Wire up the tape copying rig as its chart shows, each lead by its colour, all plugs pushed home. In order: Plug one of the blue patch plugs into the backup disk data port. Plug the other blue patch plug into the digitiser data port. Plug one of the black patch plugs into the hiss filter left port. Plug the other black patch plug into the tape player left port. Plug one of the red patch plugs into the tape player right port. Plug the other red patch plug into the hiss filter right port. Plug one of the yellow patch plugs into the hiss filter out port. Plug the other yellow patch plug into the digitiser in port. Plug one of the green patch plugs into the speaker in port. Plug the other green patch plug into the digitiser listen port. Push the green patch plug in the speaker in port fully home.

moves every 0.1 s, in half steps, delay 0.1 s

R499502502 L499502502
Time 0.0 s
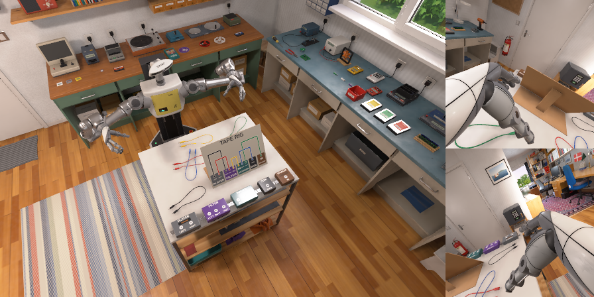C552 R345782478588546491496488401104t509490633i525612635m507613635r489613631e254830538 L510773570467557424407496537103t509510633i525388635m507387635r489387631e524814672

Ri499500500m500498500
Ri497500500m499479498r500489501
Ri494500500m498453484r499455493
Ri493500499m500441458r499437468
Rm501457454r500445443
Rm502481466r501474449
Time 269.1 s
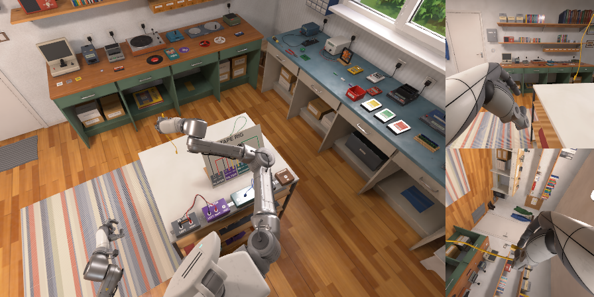C552 R425708450460537584409495458000t518540622i519561623m507548568r488546560e541734411 L371788351529571564562537431014t516471622i517427624m507453580r489456571e368795218

B487425554
B487427553
B487429552
B487431551
B487432549
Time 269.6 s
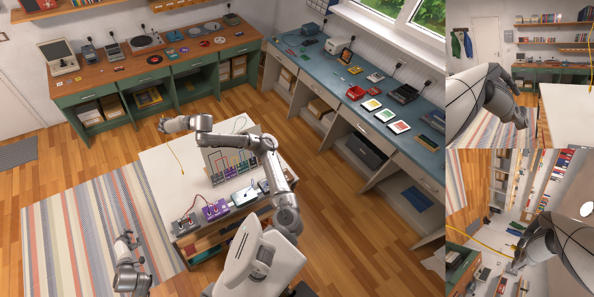C552 R426708449444537574419495442000t518540622i519561623m507548568r488546560e547734433 L393788341516571569574537444014t516471622i517427624m507453580r489456571e415795210

B488435547
B489438545
B489441543
B489444541
B490448538
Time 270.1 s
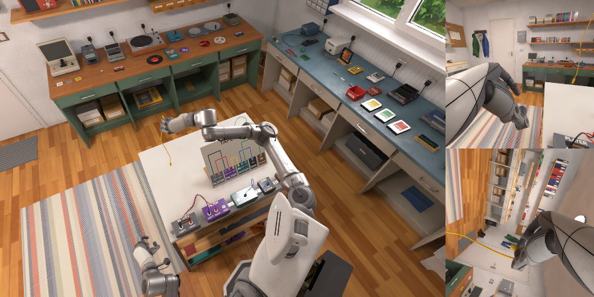C552 R427708448432537564430495429000t518540622i519561623m507548568r488546560e549734452 L412788336504571570583537458014t516471622i517427624m507453580r489456571e457795210

B490452536
B491456532
B492460529
B492463527
B493468524
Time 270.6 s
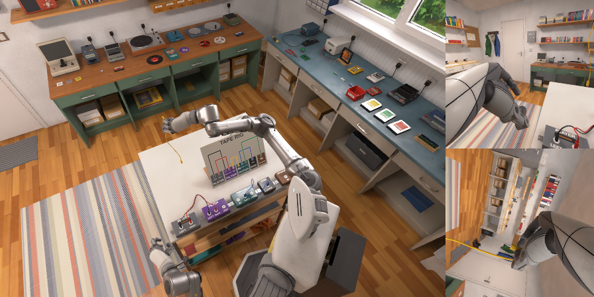C552 R428708447424537554440495420000t518540622i519561623m507548568r488546560e548734469 L428788334495571570588537469014t516471622i517427624m507453580r489456571e491795216

B494472520
Rt500505498i501493496 B495477516
B496482514
B497487510
B498491507
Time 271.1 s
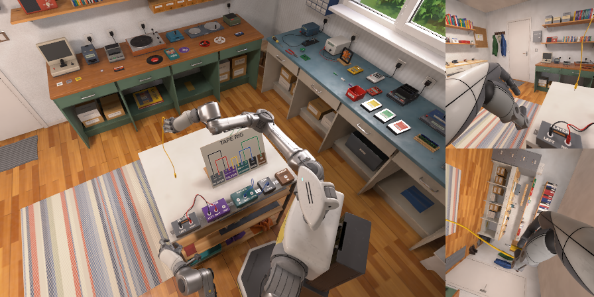C552 R428708446421537549446495416000t518540622i519561622m507548568r488546560e547734475 L436788333490571570589537475014t516471622i517427624m507453580r489456571e505795219

hold
hold
hold
hold
hold
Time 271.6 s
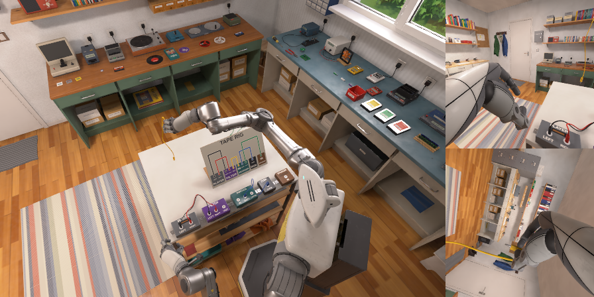C552 R428708446421537549446495416000t518540622i519561622m507548568r488546560e547734476 L437788333490571570590537476014t516471622i517427624m507453580r489456571e506795220

hold
hold
hold
hold
hold
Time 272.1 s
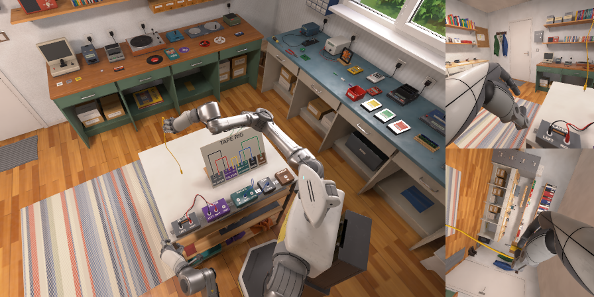C552 R428708446421537549446495416000t518540622i519561622m507548568r488546560e547734476 L437788333490571570590537476014t516471622i517427624m507453580r489456571e506795220

hold
hold
hold
hold
R510522500504500501500t500506498i501494497
